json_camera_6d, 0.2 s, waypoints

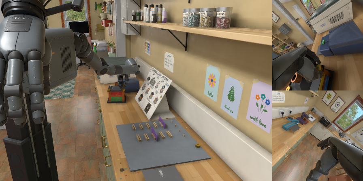R -160 15 358, -1 94 33, 19 32 -93, 96, tips 17 -13 122, 29 106 123, 6 107 125, -18 107 121. L -102 -52 1822, 0 94 33, 72 23 -65, 22, tips 17 -27 123, 25 -66 125, 6 -65 125, -13 -40 66. Base. Camera 660, 0 -95 -32
{"right": {"position": [-0.160, 0.015, 0.358], "rotation": [0.982, -0.057, 0.181, 0.189, 0.322, -0.927], "gripper": 0.096, "thumb": [0.017, -0.013, 0.122], "index": [0.029, 0.106, 0.123], "middle": [0.006, 0.107, 0.125], "ring": [-0.018, 0.107, 0.121]}, "left": {"position": [-0.102, -0.052, 1.822], "rotation": [0.692, -0.242, 0.680, 0.722, 0.226, -0.654], "gripper": 0.022, "thumb": [0.017, -0.027, 0.123], "index": [0.025, -0.066, 0.125], "middle": [0.006, -0.065, 0.125], "ring": [-0.013, -0.040, 0.066]}, "base": [0.000, 0.000, 0.000]}

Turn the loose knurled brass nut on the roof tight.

{"right": {"position": [-0.160, 0.015, 0.358], "rotation": [0.982, -0.057, 0.181, 0.189, 0.322, -0.927], "gripper": 0.096, "thumb": [0.017, -0.013, 0.122], "index": [0.029, 0.106, 0.124], "middle": [0.006, 0.107, 0.125], "ring": [-0.018, 0.107, 0.121]}, "left": {"position": [-0.102, -0.052, 1.822], "rotation": [0.692, -0.241, 0.680, 0.722, 0.226, -0.654], "gripper": 0.016, "thumb": [0.017, -0.027, 0.123], "index": [0.025, -0.063, 0.125], "middle": [0.006, -0.058, 0.125], "ring": [-0.013, -0.041, 0.066]}, "base": [0.000, 0.000, 0.000]}
